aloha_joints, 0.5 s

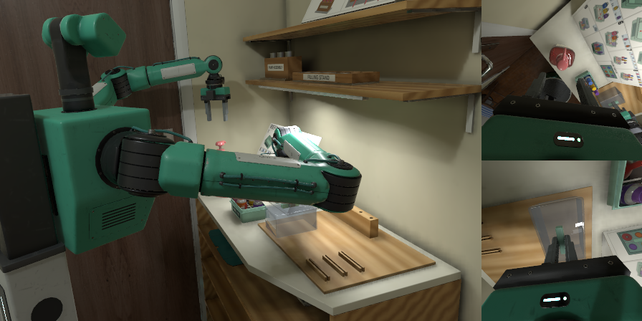R joints 74 39 -75 99 -102 97 83, 599 -189 899, 0 -1 -100, 43 90 -1, 13. L joints 114 34 -103 72 109 -96 -124, 699 252 1129, 1 -1 -100, 33 -94 1, 64. Torso joints 596. Base. Camera -316 -936 1347, 67 70 -25, 71 -70 -6
[1.990, 0.590, -1.805, 1.250, 1.895, -1.674, -2.165, 0.58, 1.288, 0.683, -1.304, 1.729, -1.778, 1.694, 1.451, 0.12, 0.596, 0.000, 0.000, 0.000]

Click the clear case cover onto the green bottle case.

[1.990, 0.591, -1.805, 1.250, 1.895, -1.674, -2.165, 0.58, 1.342, 0.671, -1.275, 1.731, -1.730, 1.754, 1.465, 0.00, 0.596, 0.000, 0.000, 0.000]
